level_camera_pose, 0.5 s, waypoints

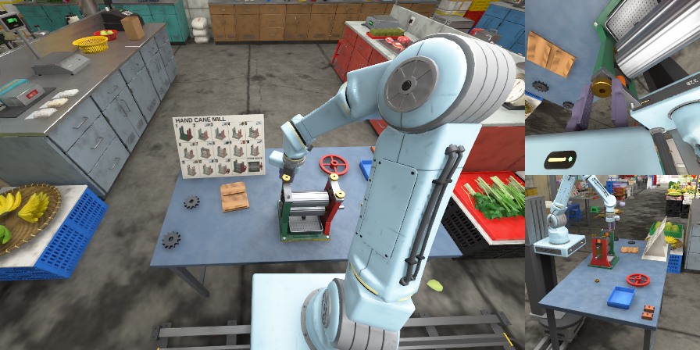R 97 529 440, 0 100 0, 89 0 -46, 27. Base. Head 0 49. Camera 779, 0 76 65, 100 0 0
R524632360500600500589500454027 B500500500 E500500

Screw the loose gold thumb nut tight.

R521632358500600501509501400018
